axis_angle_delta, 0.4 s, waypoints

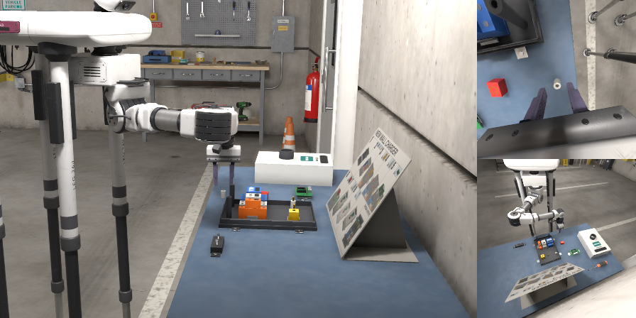R 485 193 57, 0 1 -100, -97 -26 0, 40. Base. Camera 1006 -1517 584, -26 94 -24, 96 27 1

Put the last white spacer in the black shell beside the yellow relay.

position: -0.4 0.1 -0.6; rotation: 0.01 0.15 0.99 0.5
